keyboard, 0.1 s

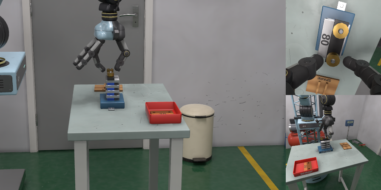R -121 389 1785, 0 100 0, -96 0 -28, 35, tips 0 -30 176, 30 122 159, 0 28 178, -30 125 157. Camera 533, 0 27 96, 100 -1 0

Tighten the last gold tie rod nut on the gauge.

> x1 index 0 -1 1
